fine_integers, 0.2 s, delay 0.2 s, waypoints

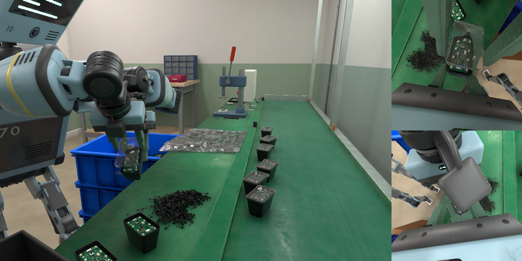R 566 104 192, -36 45 -82, 75 66 3, 51. L 539 139 139, 22 -18 -96, -75 -66 -5, 43. Camera 1098 -254 390, -63 73 -26, 75 66 0
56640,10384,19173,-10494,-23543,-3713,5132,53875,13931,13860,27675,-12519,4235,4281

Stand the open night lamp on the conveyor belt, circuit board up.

56803,10214,19552,-10485,-23454,-3749,4100,53763,13917,13805,27617,-12537,4370,3102
